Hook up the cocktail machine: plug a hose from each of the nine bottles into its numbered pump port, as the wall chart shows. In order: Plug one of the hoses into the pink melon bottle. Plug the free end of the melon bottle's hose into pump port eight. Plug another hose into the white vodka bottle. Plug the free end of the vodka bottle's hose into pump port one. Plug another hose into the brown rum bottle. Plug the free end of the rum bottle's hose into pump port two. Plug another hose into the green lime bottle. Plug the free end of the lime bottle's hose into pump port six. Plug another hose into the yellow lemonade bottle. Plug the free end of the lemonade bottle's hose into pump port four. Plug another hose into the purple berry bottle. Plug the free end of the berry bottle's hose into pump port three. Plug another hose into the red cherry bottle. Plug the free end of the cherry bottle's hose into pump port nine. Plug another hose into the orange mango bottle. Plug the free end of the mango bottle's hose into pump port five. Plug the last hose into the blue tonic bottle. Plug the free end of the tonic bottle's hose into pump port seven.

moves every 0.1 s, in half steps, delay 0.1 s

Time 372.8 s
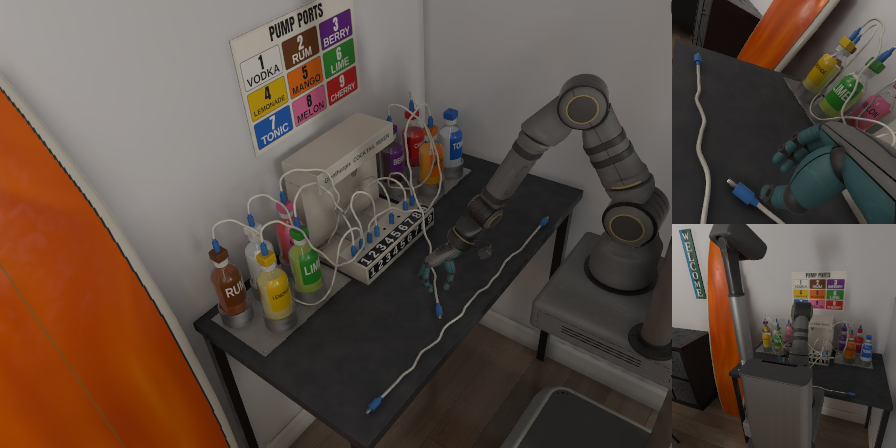C538 R534745498499598482400500504024t513521604i520558605m505558606e603634503

hold
hold
hold
R500512502
R500526500
R500546500
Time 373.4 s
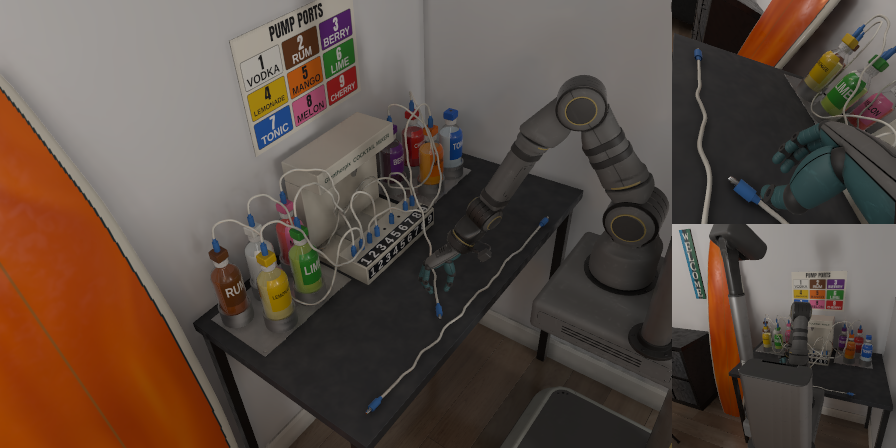C538 R534747498499598483400500504024t513521604i520558605m505558606e601635502

R500560500
R502570502500498500500
R502572502
R502560502
R500542502
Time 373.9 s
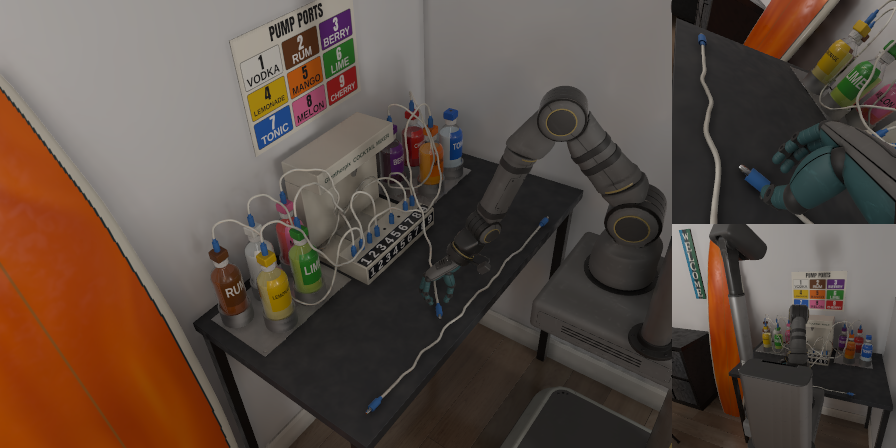C538 R534758498499598482400500504024t513521604i520558605m505558606e592642504

hold
R500510500
hold
hold
Rm500501500
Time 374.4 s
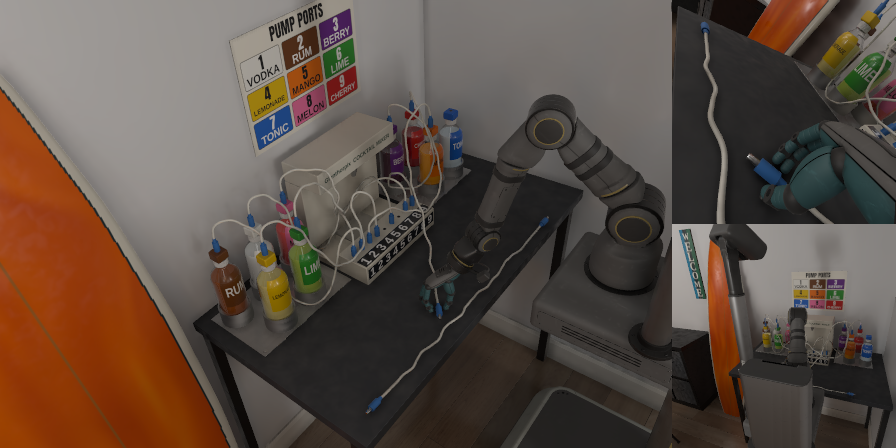C538 R534762498499598483400499504024t513521604i520558605m505557605e589644504

Rt500503500i500497500m500498500
R502502502t500505500i500495500m500496500
Ri500495500
Rt500504500i500495500m500496501
Rt500504500i500495500m500496501
Rt500504500i500495500m500496501
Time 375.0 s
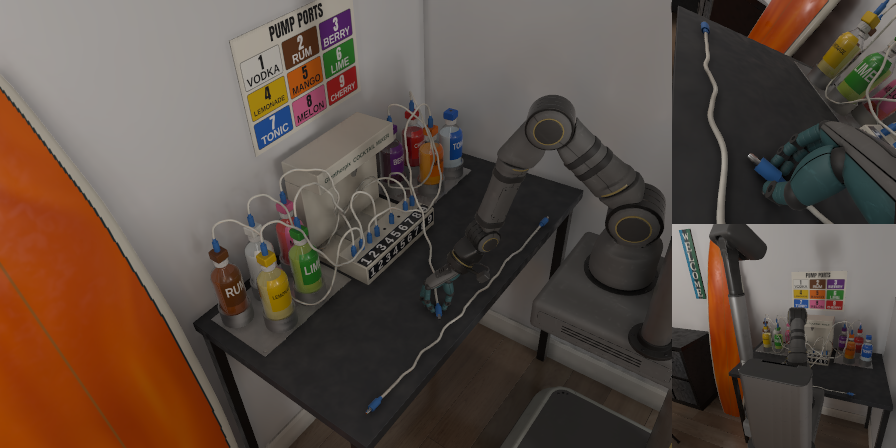C538 R534762498499598483400499503014t513526604i520552606m505554605e589644504

Rt500499500i500499500m500495500
Rm500495500
Rm500495500
Rt500503499i500497499m499500500
Rt501511497i499494498m500498498
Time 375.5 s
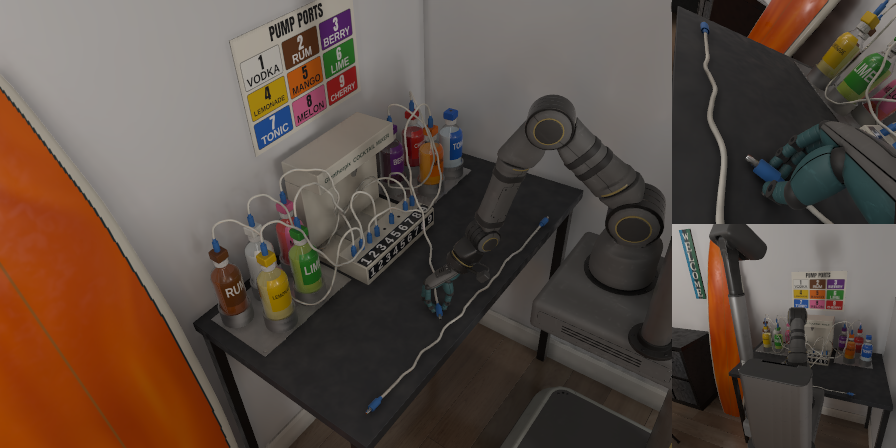C538 R534762498499598483400499503012t513525605i520551606m506548605e589644504

Rt501518494i499491497m499495497
Rt502521492i498489496m499492496
R502496502
R502490502
R502480502
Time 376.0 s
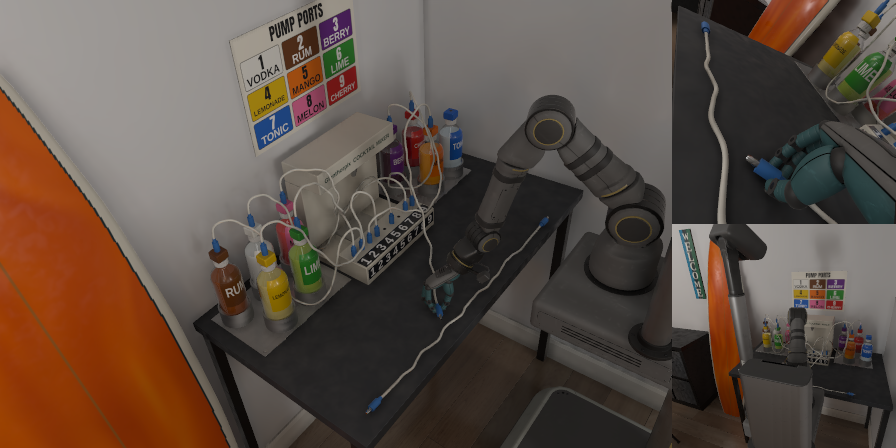C538 R534762498499598483400500504008t512528604i520550605m504548604e590644504

R500470502
R500464502
R500464502t502516495i498491497m500493498
R500472502t502513496i498492497m501495498
Rm501494498
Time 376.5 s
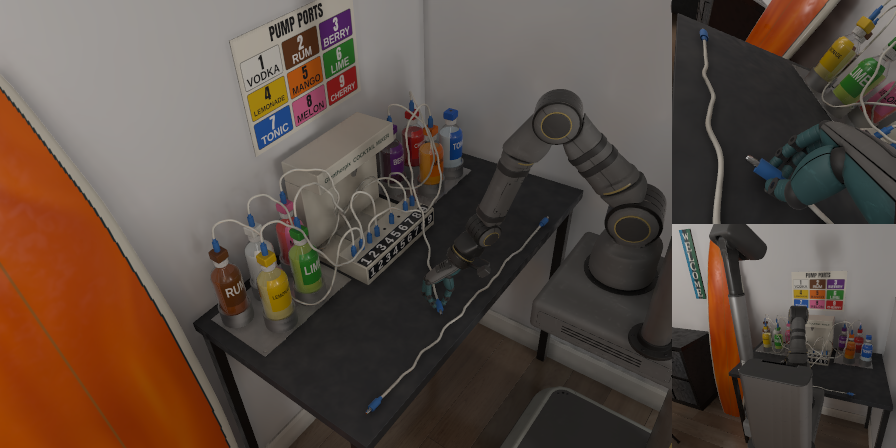C538 R534756498499598482400500504008t512528604i520550606m505548605e594640503

Rt502514495i499491497
hold
hold
hold
R500492502
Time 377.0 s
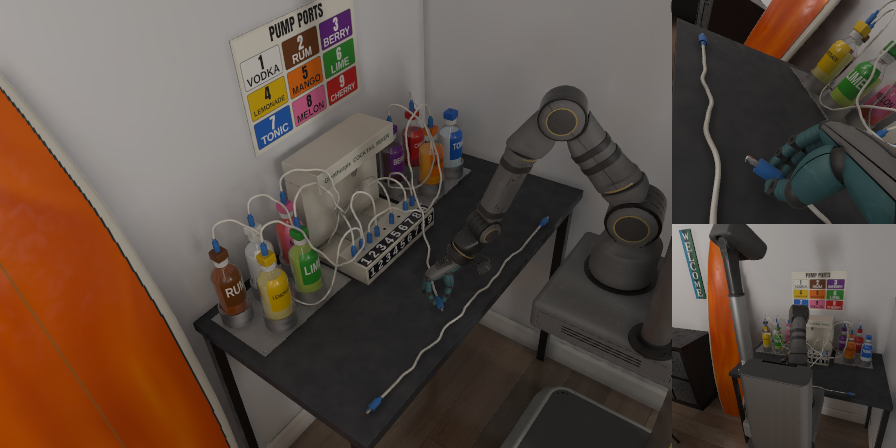C538 R534755498499598482400500504008t513528604i521549605m506549605e595639503

R498478502503498504500
R487446505507494513500
R473412508513488524500
R450378514520482537500
R431360524528476547500
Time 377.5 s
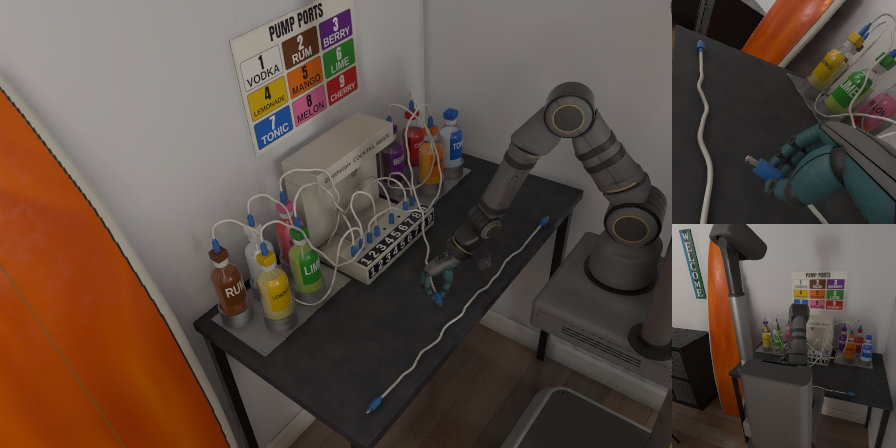C538 R532747499493599486400493500008t513528604i521549605m506549605e601635501

R417352531531472555500
R407354535536470558500
R402358540539468560500t502516495i497491497m499493497
R400364543543466561500t502518494i497490497m499492496
R400372549545464560500t502520493i497488496m499491496
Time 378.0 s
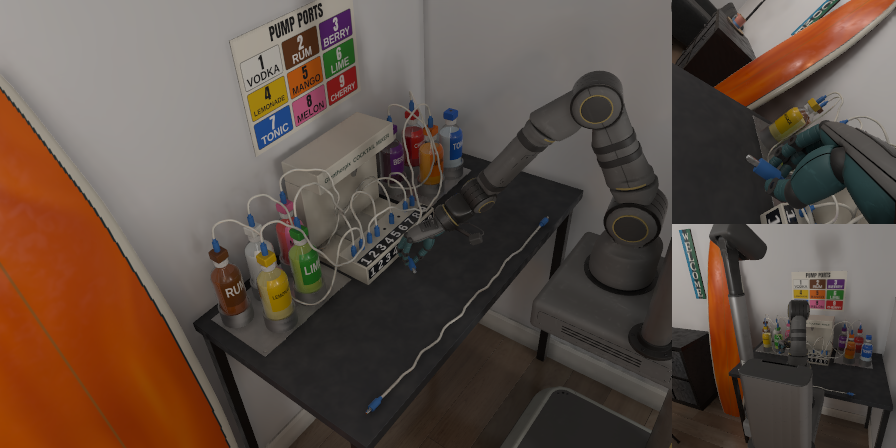C538 R514721505460592502410462478008t513528604i520550606m506548605e608630497

R403380554549464560500
R408388561555462558500
R418398568560460555500
R432412579567460550500
R446430588573458540500
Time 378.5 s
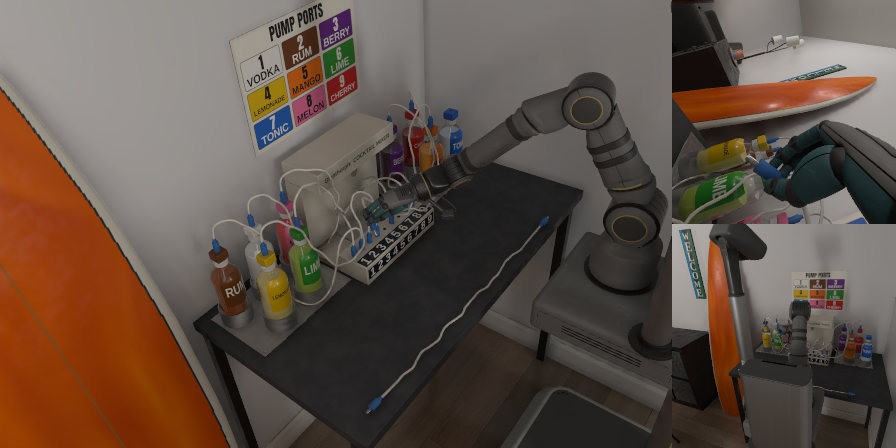C538 R496698515428567515438447442008t513528604i520550606m506548605e603634502

R470452604576460521500
R490472612575462499500t502521492i498487495m499490495
R509494616568468474500
R526510619556476452500
R539528621542484436500
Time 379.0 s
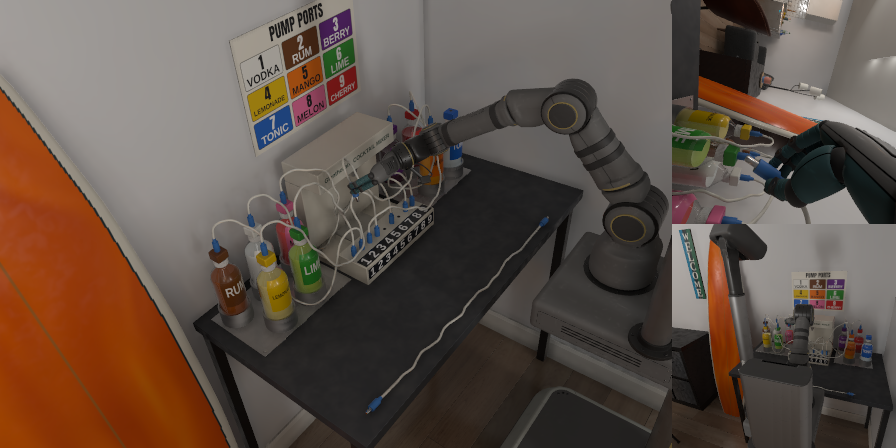C538 R491690537419555523462482409008t512528604i521549606m506548605e597640509

R551544620531490431500
R558562615521498453500
R562574604514504487500t502515495i498491497m499493497
R558578584511508524500
R549576560508510551500
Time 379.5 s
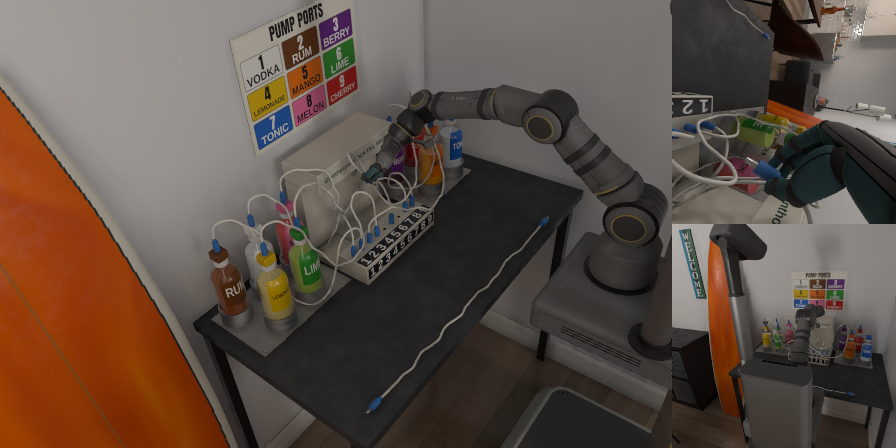C538 R500700556435570529463505407008t512528604i521549606m505548605e594647515

R537570540511514563500t502517494m499492496
R527564523512516569500t502519493i497489496m499491496
R519556513514520571500e520520539
R514550507516522568500m500491496
R511548504516522558500
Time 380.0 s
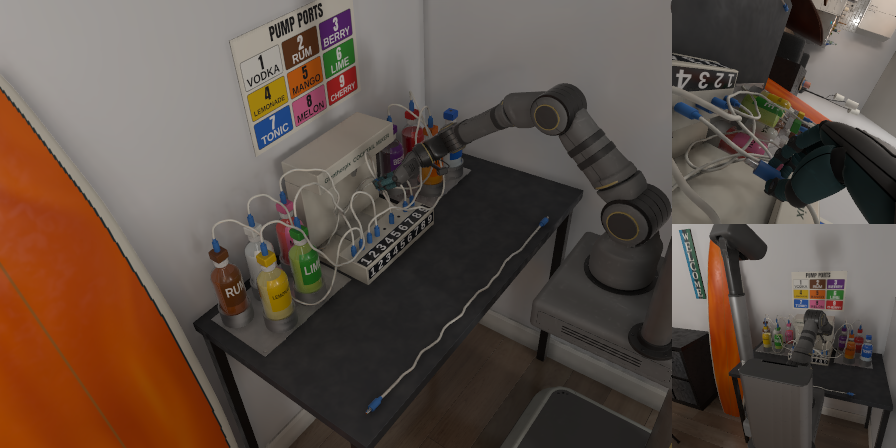C538 R505712563416537539456494410008t512528604i521549606m505548605e599648523

R509554502513518544500
R508564498508512527500
R506574499
R505574497
R505568497
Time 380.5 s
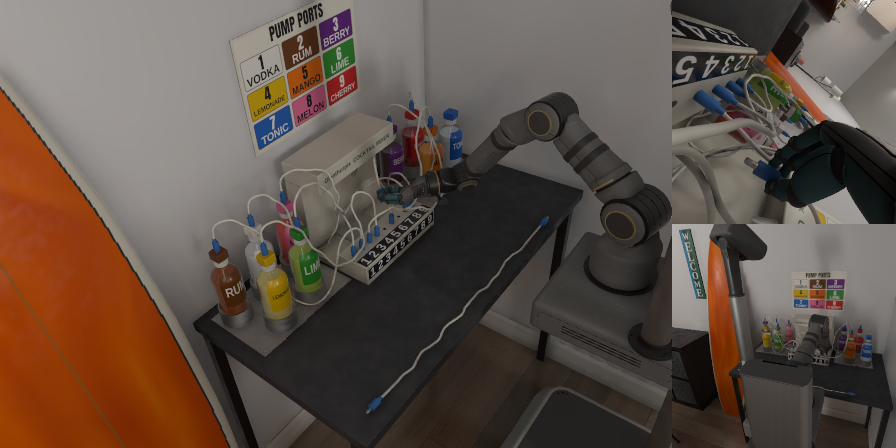C538 R507722563414514549450488414008t512528604i521549606m506548606e597657529

R504550497
R504534497
hold
hold
hold
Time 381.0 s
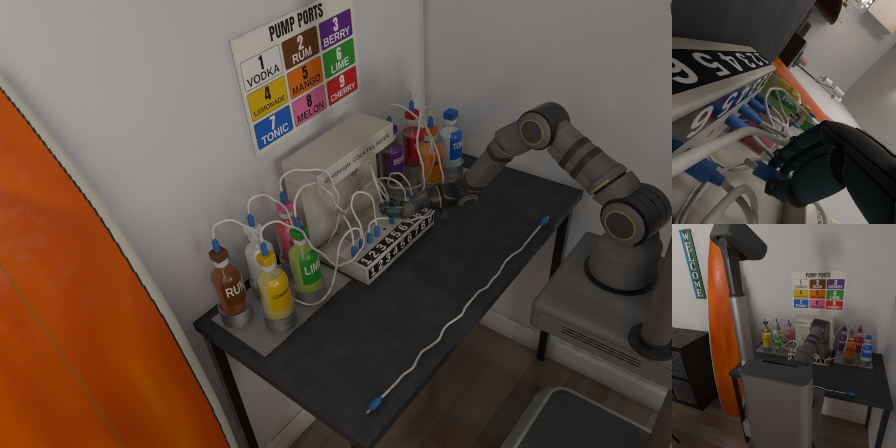C538 R507731562414514549450488415008t511528604i521548606m506548606e595662531

hold
hold
R500508500
R500518500
R500534498
R499544496
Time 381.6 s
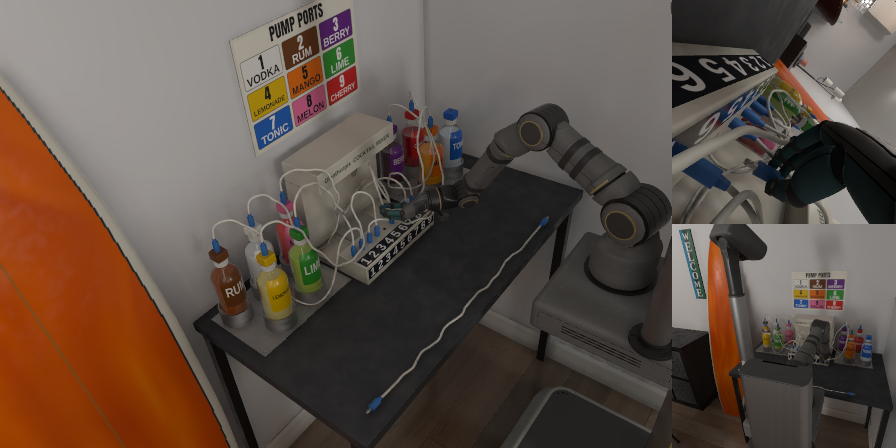C538 R507733562414514549450488414008t511528604i521548606m506548606e595663532

R501548496
R501546496
R502536498
R502526500
R501516504494500501500
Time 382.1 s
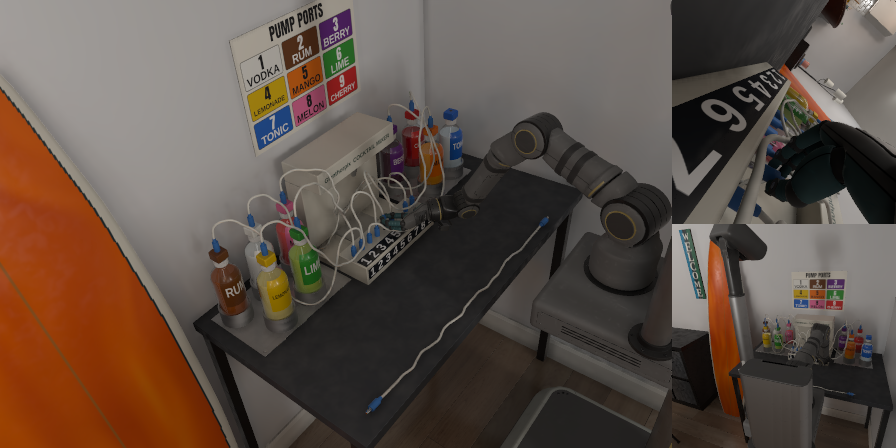C538 R507741561414514549450488415008t511528604i521548606m506548606e593669533

R501510506488500502500t504521492i497489496m499490495
R501506506486500501500
Ri497488496m499489495
Ri498488495
hold
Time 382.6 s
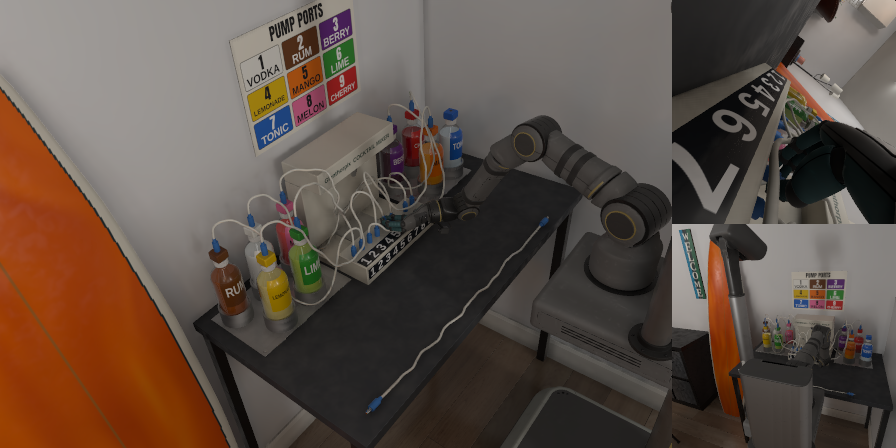C538 R507742562414516548450482415008t511528604i520548606m505548606e593671534

R500504502500500500500
hold
hold
R500510502496500499500
R503516504491500496500
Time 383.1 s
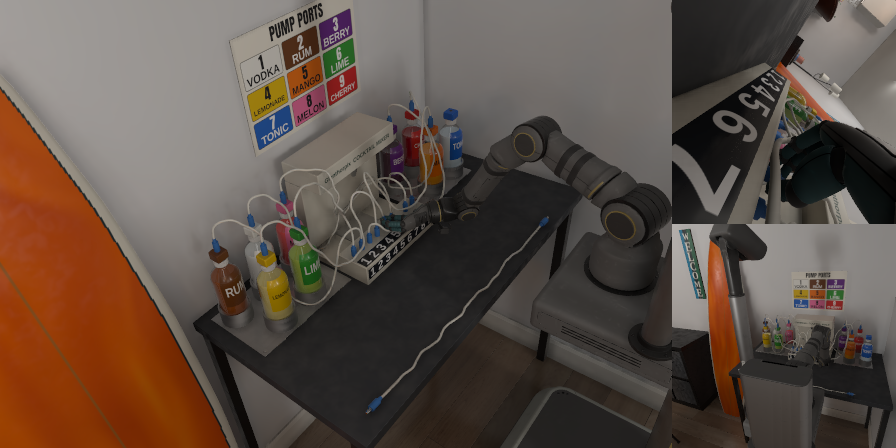C538 R507742562414516548450482416008t511528604i520548606m505548606e593671534

R503524505487500495500
R504530507482500491500
R504532509483502495500
R506536509483502495500
R506534509
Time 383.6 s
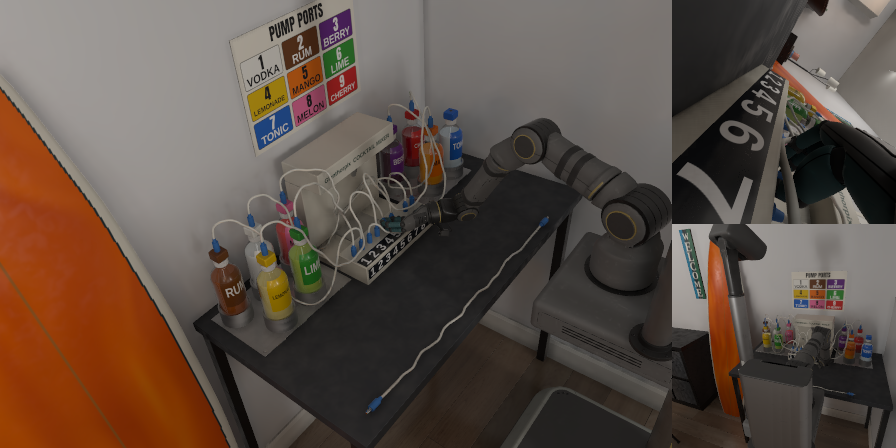C538 R507745562414522546449475418007t509529604i520549606m505550606e593674535

hold
hold
R502524508497500496500
hold
hold
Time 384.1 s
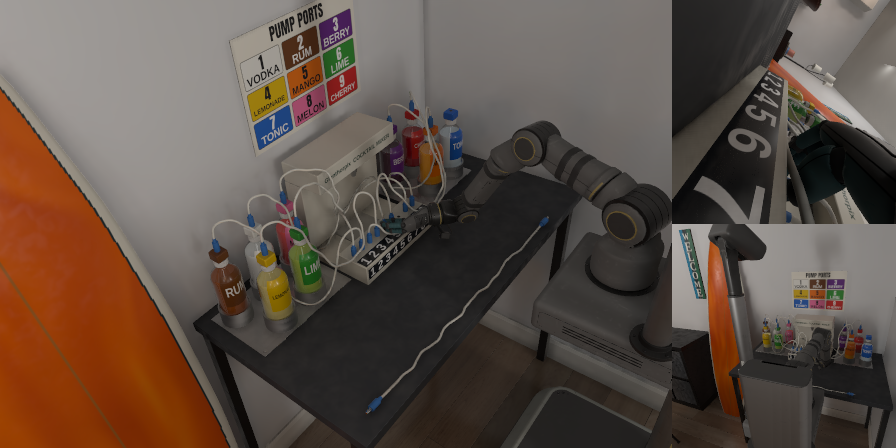C538 R507745562414522545450471418007t508531604i520549606m505551607e593675535

hold
hold
hold
hold
hold
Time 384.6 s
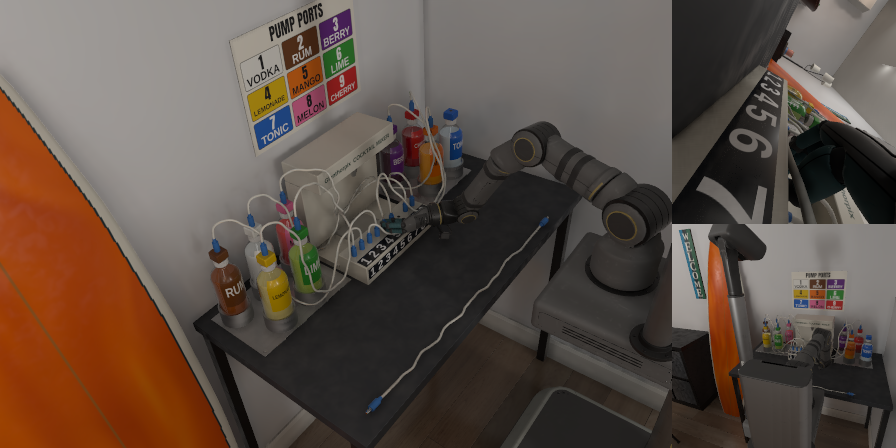C538 R507745562413522545450471418007t508531603i520549606m505551607e593675535

hold
R501514506504502491500
R500506502508502488500
R500500500512500487500
R500494500514500487500
R500494500
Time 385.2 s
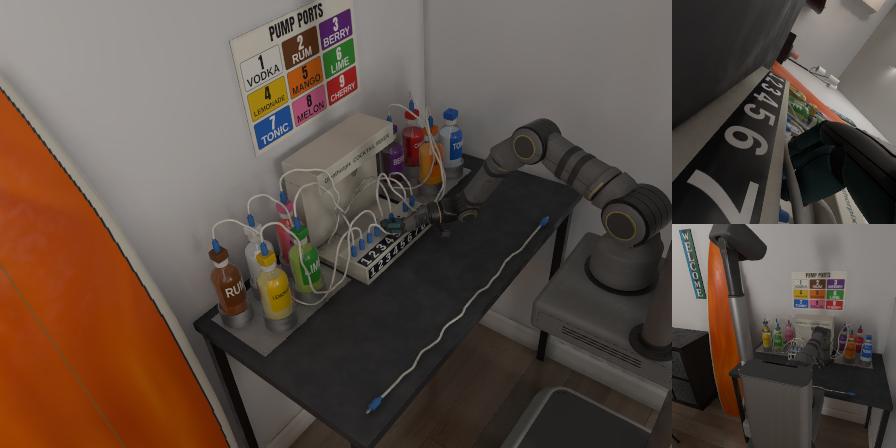C538 R507745562415524546449477417007t509530604i520549606m505550606e593672534

R500494500
R500496500504500497500t504513495i498492497m500492496
R500496500t503502499i499501499m500500498
Rt502494500i500506499m500506499
Rt502493500i500507499m500507499
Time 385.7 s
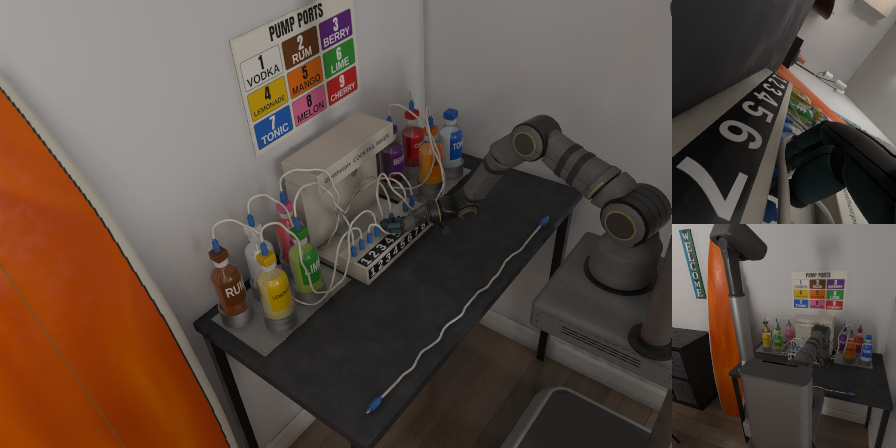C538 R507744562415525547448481417011t512527604i520551605m506552605e593670533

Rt501493500i500507500
Rt500497500
Ri500503500m500500501
hold
Rt500499501i500501500m500499500
Rt500497501i500503501m500501500
R506498499t500496501
R515496493
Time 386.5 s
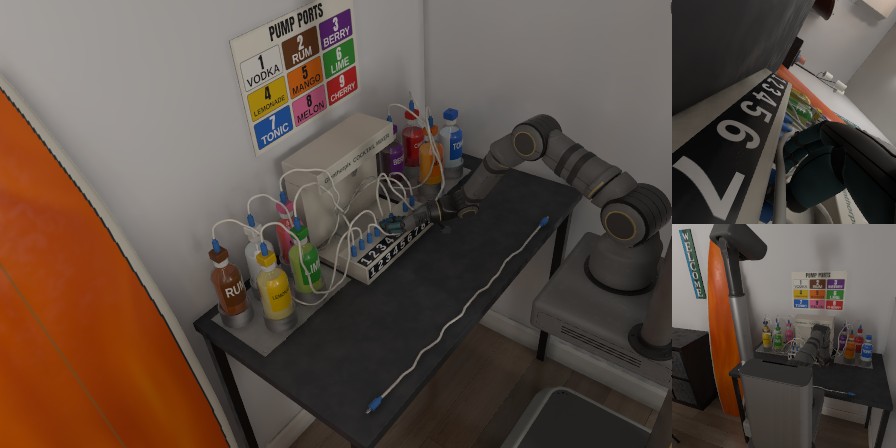C538 R507744562415525547448481417022t513523604i520559605m506557606e593670533

R541488480i499500500
R566480464t500497500
R596470448t500499500i500499500
R616464438t500501500i501499500
R634456436496502499500i501498500
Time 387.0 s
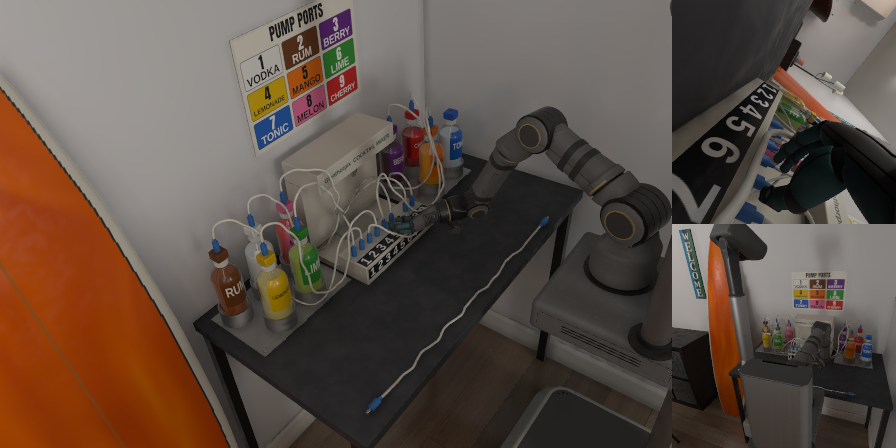C538 R517741557415525547448481417026t513519605i519559606m506557606e598661532

R645456442487508495500
R647464472469520488500
R644478506451534481500
R636492538436544478500
R630500557428550476500
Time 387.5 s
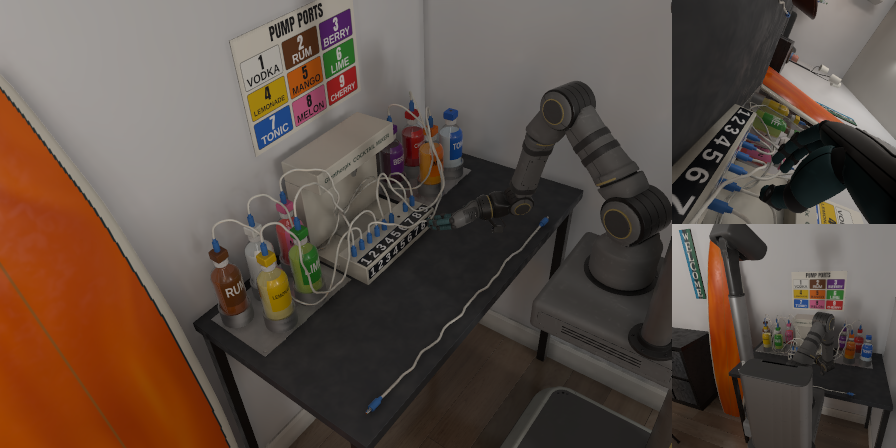C538 R544735551423538551438473426024t513521605i520558606m506557606e610646527

R626506566426552476500
R624506569426554476500
R628504566430558475500
R631502563432560475500
R636498556436564474500
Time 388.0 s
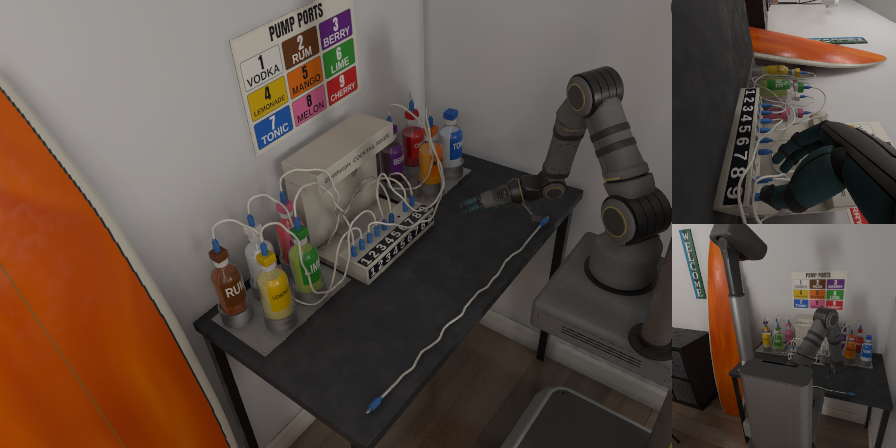C538 R571737564452575546412460474024t513521605i520558606m506557606e620638523

R636496548438566476500
R639496539440570475500
R637498530444572475500
R635504520446576474500
R629512513450576473500
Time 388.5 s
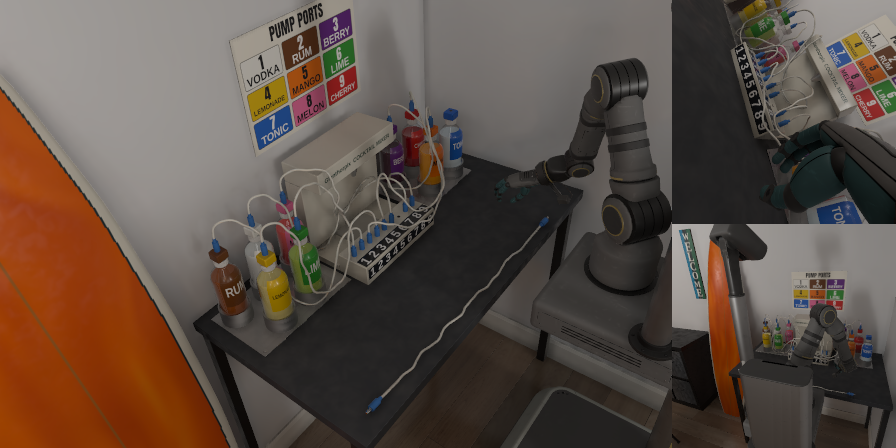C538 R595738570480594529406473523024t513521605i520558606m506557606e626632514

R615528505456574474500
R596544501463566477500
R565546499474550483500
R536540499484532489500
R516526499
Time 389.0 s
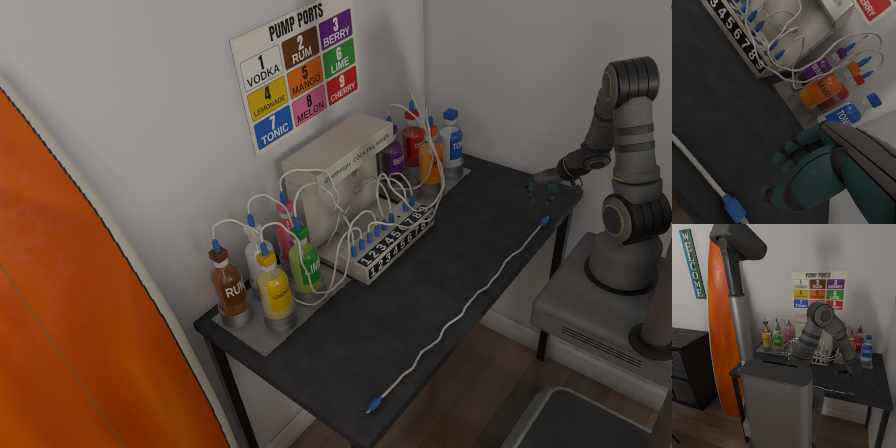C538 R615744570502600508423497564024t513521605i520558606m506557606e627631513

hold
hold
hold
hold
R498520502
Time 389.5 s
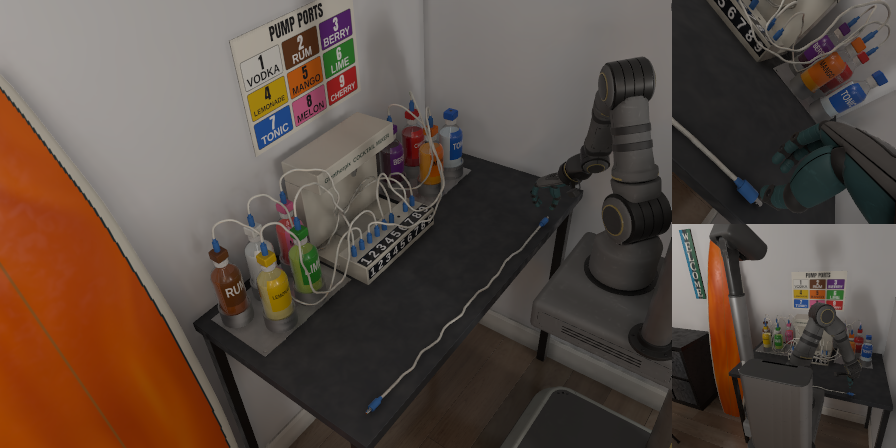C538 R616746570504600505426500568024t513521605i520558606m506557606e627632514

R498542502500500498500
R498570502
R498588500
R500582500
R500564500
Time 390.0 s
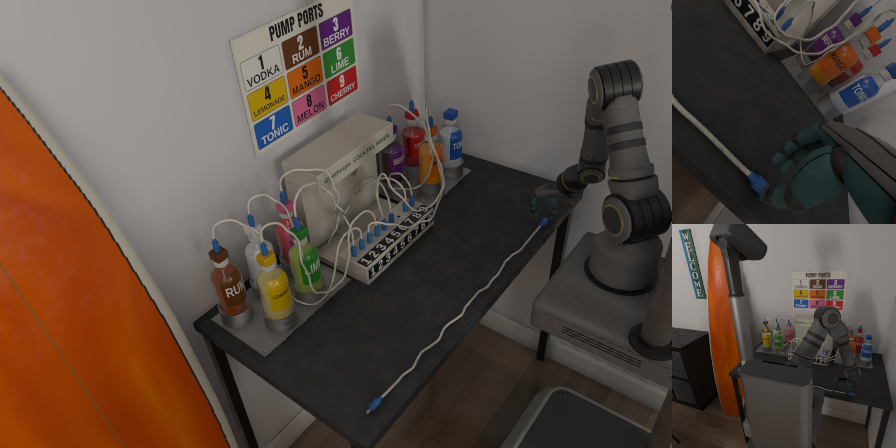C538 R616758570505600505426500567024t513521605i520558606m506557606e624639524

R500538500
hold
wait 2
Ri500501500
Rt500506500i500495500m500494500
hold
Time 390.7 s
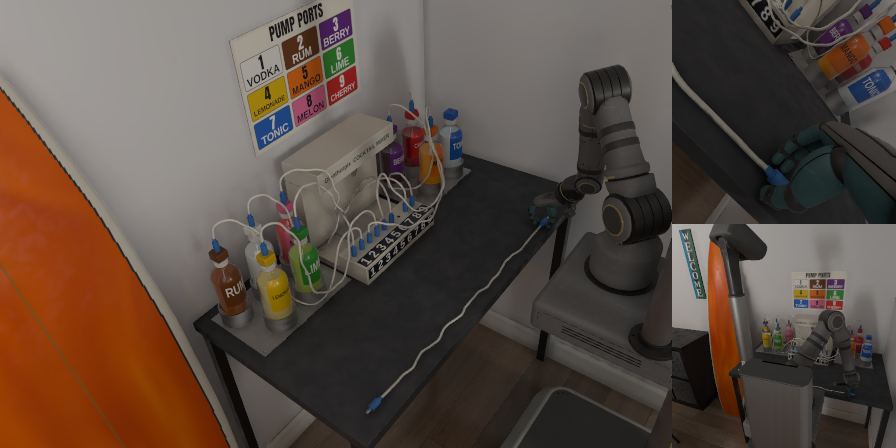C538 R616762570505600505426500568024t513521605i520557605m506557606e623642528

Rt500507500i500494500m500494500
Rt500507499i500493499m500494499
Rt500504499i500493499
Rt500501499i500493499m500499499
Ri500495500
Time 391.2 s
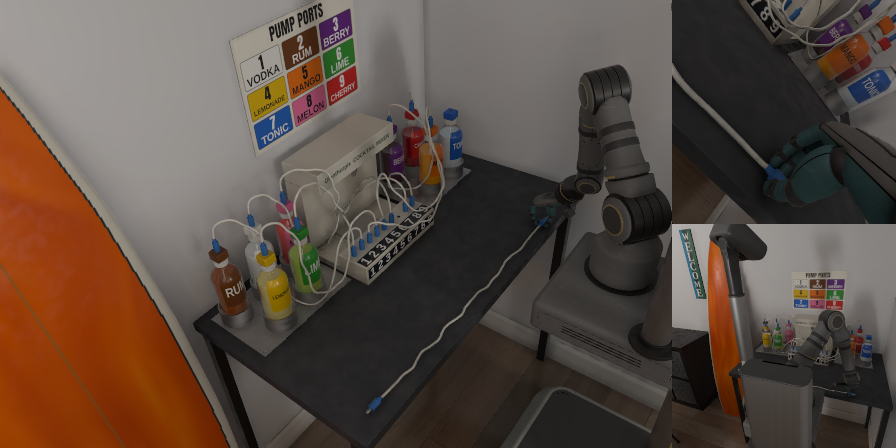C538 R616762570505600505426500568011t513527605i520550605m506551606e623642528

Rt500504499i499499500m499496499
Rt501513496i499496498m499493497
Rt502520493i498493497m499490496
R502500500t502521492i498491496m499489495
R502496500
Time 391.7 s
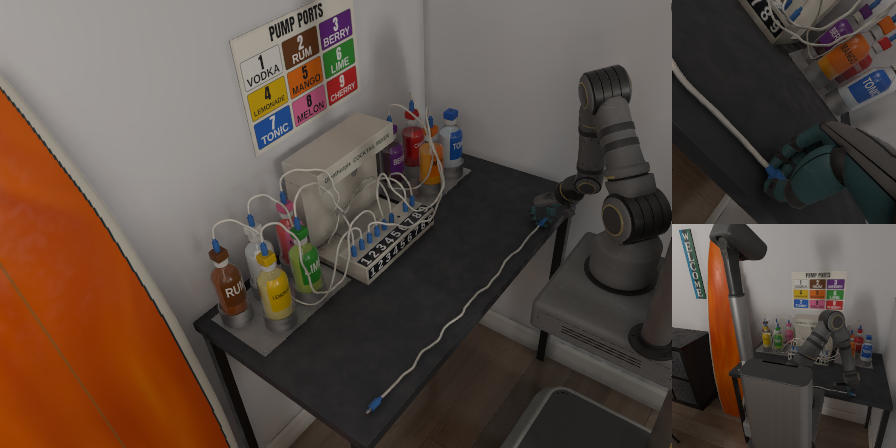C538 R616762570505600505426500568008t513529604i520549605m505550606e623642528

R502486500
R500476500
R500466500
R500462500
R500468500
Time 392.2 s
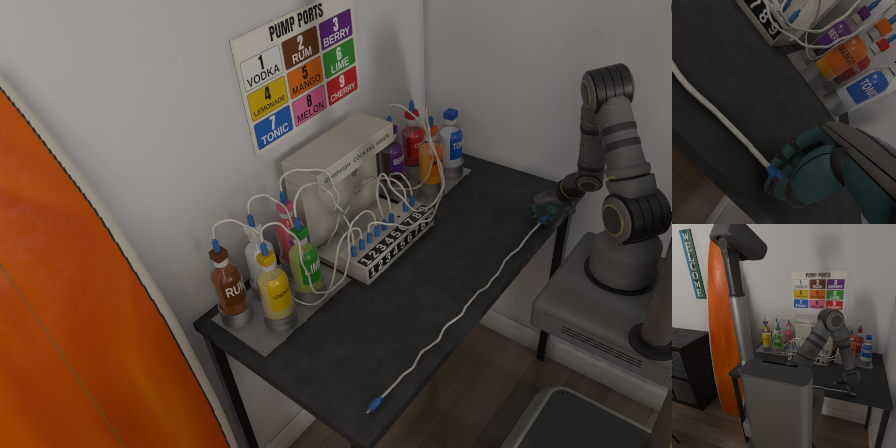C538 R616759570505600505426500568008t513529604i520549605m505550605e624639524

hold
hold
hold
hold
R498490502
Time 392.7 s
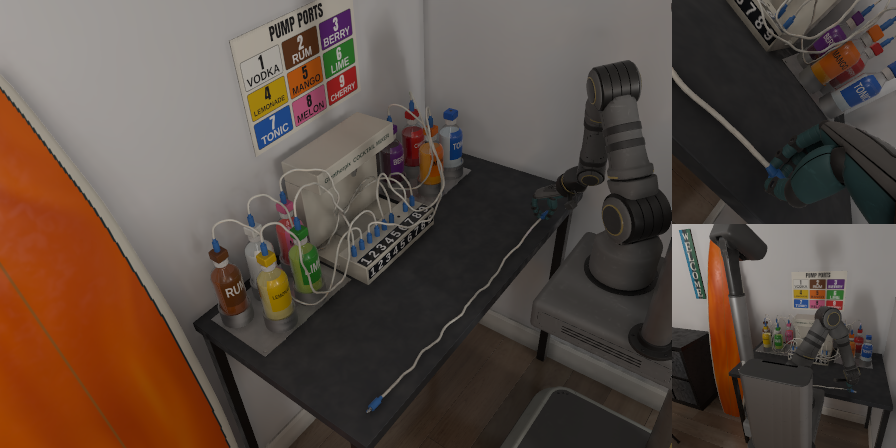C538 R616756570505600505426500568008t513529604i520549605m505550605e625637522

R498478509500500502500
R490452531502506512500
R483428557503512524500
R473408591504522542500
R466400615503530556500
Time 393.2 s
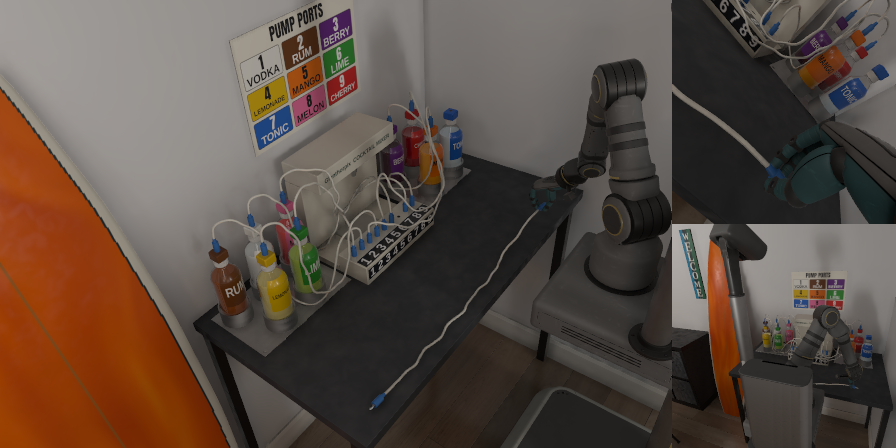C538 R614747576496600506430493571008t513529604i520549605m505550605e627635519

R462400634503534567500
R459402641502536573500
R458406643501536577500
R457406641500538582500
R452408638499536584500
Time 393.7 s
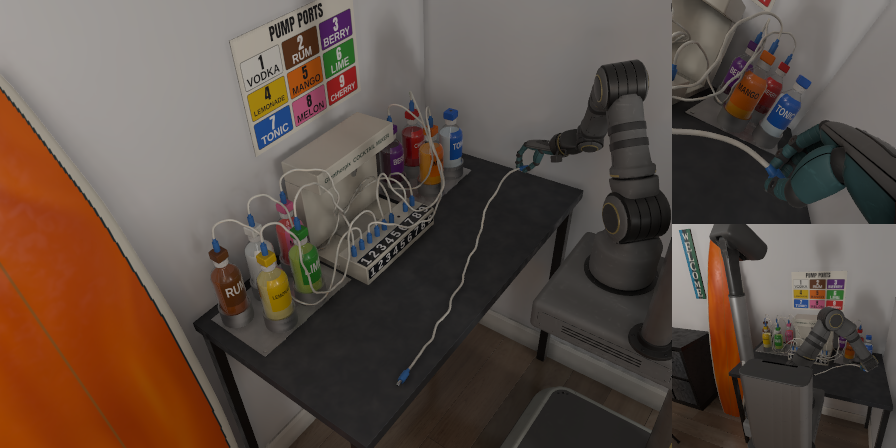C538 R605728602455588512457466584008t513529604i520549605m505550605e629639525

R450406637499536584500
R445404633497534584500
R438400629492532583500
R428398621488530584500
R417396615484528583500
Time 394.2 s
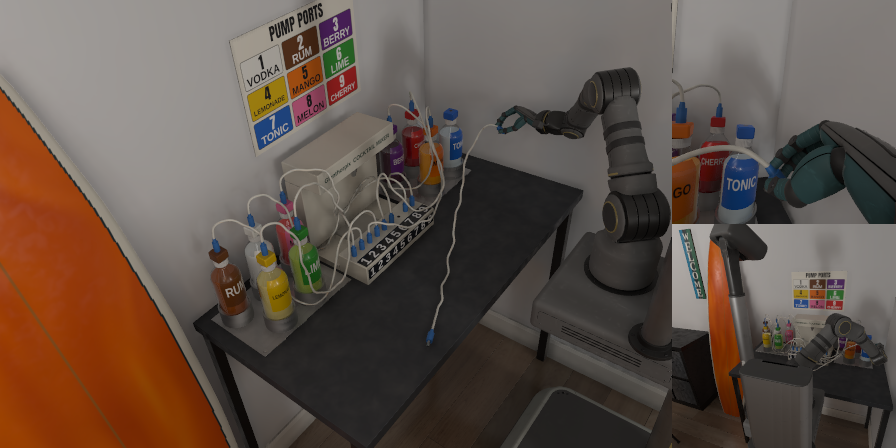C538 R593709627420555523497458591008t513529604i520548605m505550605e630647533

R401396604479524580500
R386398592475522577500
R376418574471516569500
R379442555469514559500
R405476534474508544500
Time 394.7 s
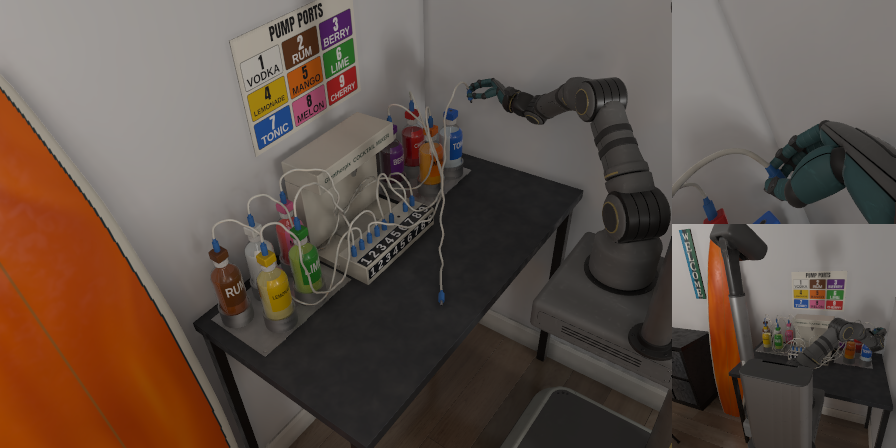C538 R573691644406517528525479595008t513529604i520548605m505550606e625654539

R438500517481506528500
R469510506
hold
hold
hold
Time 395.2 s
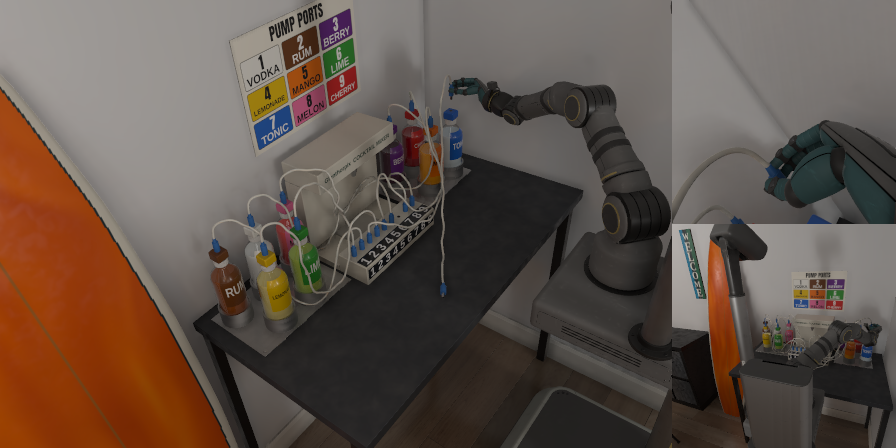C538 R565690646405508530529490595008t513529604i520548605m505550606e622658540

hold
hold
hold
R500508498
R500516498
R499528496
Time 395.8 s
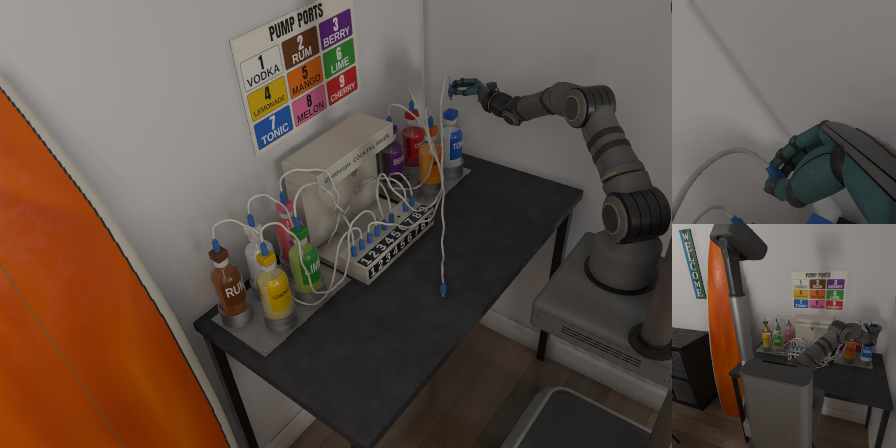C538 R565691646405508530529490595008t513529604i520548605m505550606e622658540

R499538496
R499542496
R502540498
R500530498
R500522500
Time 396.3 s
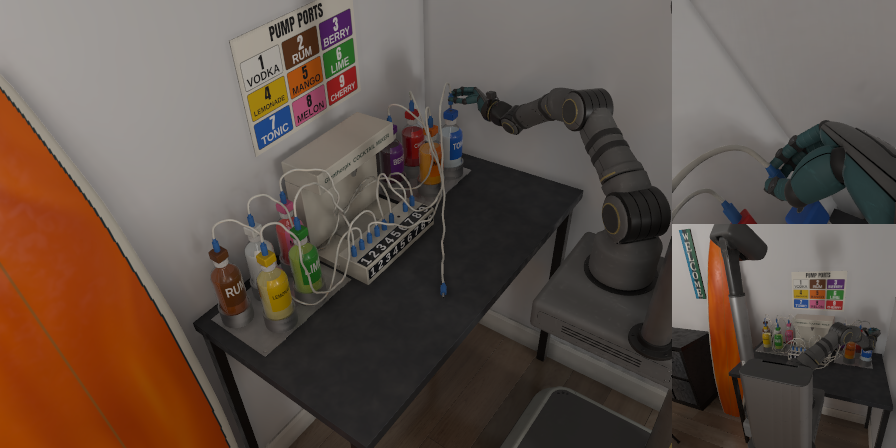C538 R565698645405508530529490595008t513529604i520548605m505550606e622661542

R500514500
R500512500498500500500
hold
R500506500
hold
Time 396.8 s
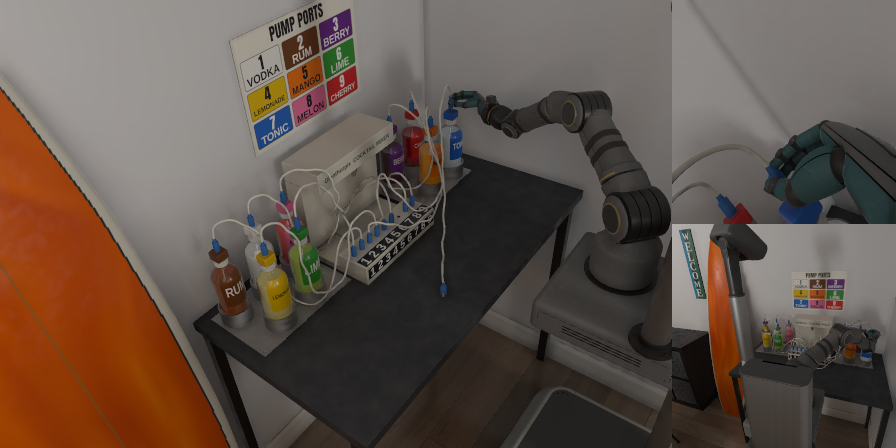C538 R565700645405507530529490595008t513529604i520549605m505550606e622662543

hold
R500512500505500497500
R498520498511500496500
R498528498521500492500
R497536496525500491500
R497538496529500490500
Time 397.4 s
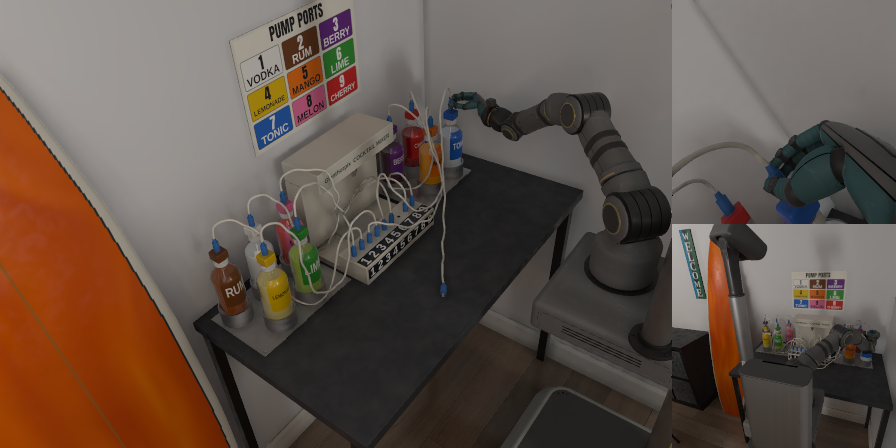C538 R565702645405507530529483594008t514529604i520549605m505550606e621665544

R497540496527500491500
R496538499519500492500
R496528499511500494500
hold
hold
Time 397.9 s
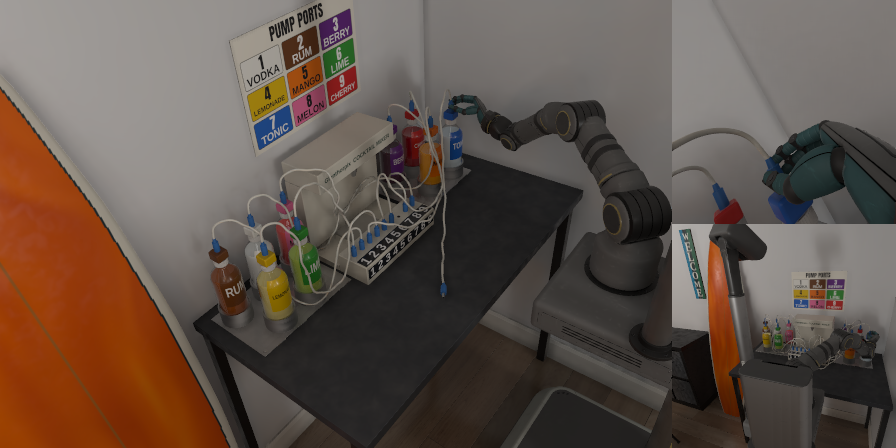C538 R565704645405506532528468590007t519533603i521554606m505551606e620670545

hold
hold
hold
R498514502484500501500
R498506502474500503500
